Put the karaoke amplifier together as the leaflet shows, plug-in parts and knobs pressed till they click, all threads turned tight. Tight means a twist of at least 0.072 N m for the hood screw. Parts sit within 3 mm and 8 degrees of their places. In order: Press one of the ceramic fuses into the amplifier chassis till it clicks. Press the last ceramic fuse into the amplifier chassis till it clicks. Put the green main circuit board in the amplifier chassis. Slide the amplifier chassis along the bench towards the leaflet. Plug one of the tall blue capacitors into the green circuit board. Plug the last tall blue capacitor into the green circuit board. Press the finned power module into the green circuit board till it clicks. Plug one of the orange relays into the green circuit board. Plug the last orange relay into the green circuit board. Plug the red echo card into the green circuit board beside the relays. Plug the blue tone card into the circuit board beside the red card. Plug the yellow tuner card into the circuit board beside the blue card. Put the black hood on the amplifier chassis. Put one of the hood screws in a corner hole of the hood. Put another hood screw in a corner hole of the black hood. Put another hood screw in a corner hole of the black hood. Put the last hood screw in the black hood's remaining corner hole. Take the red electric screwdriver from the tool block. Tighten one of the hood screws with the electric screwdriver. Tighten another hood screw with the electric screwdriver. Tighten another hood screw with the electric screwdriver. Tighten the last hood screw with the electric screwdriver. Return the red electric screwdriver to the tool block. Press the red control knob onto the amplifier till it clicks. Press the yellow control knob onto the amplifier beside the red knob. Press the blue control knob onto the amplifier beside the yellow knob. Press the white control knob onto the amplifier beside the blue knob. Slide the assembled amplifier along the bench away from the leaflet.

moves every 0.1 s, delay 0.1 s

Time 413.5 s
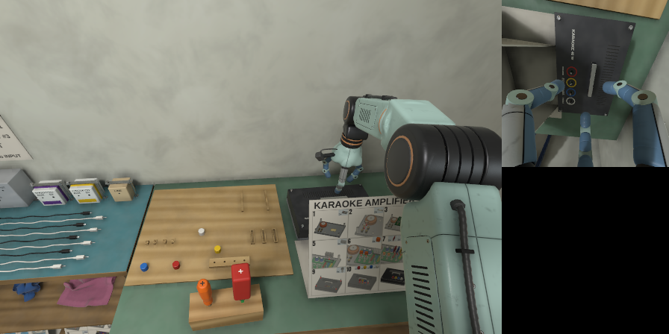C542 R570638395500600500530500595063t500458647i533519647m467519646e562551312

R465488497500498500500t500502500i501501500m499501500
R465489496
R466489494500498501500
R467490493
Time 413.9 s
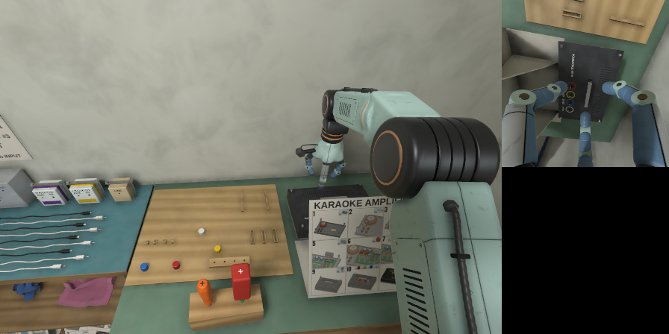C542 R555633393500600500528500596062t500460647i533520646m467519646e555547309

R468490492500499500500
R470492491499498500500m499500500
R472492491
R473493489500499500500
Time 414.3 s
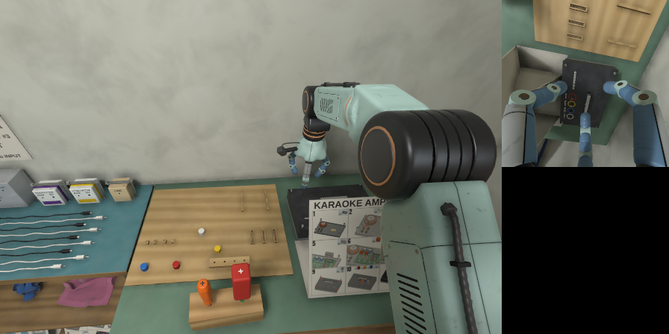C542 R541629390500600500526500597063t500460647i534520646m466520646e549543306

R473493487500498500500
R473493485
R474494483500498500500
R473494482
